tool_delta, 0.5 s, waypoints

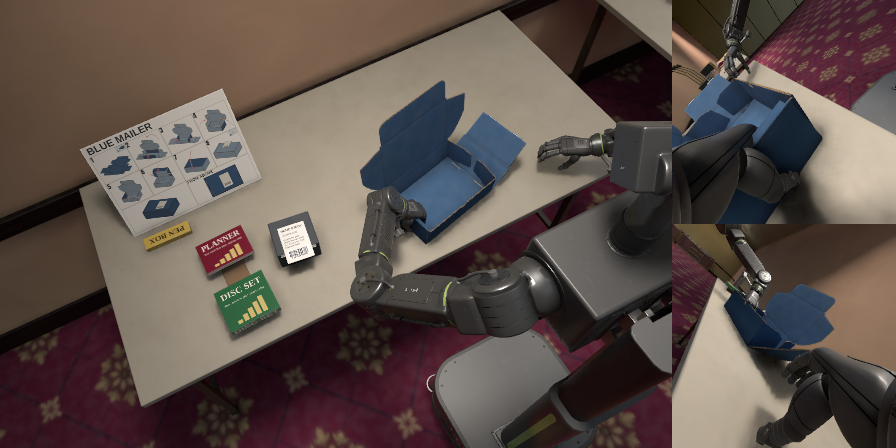R 516 1304 919, -47 88 7, -87 -48 14, 62, tips 13 2 105, 17 76 105, 3 76 106, -10 77 102, -23 78 91. L 104 1337 742, -7 100 -3, -91 -7 -41, 3, tips 17 -32 103, 19 -49 105, 4 -45 103, -10 -42 100, -23 -46 92. Base. Camera 2112, -8 87 49, 100 9 0

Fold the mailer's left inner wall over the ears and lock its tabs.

R499500501500500500501t500500500i500500501m500500500r500500500l499500500 L500500499500501500504t500503500i500499500m500497500r500498500l500497500 B500500500
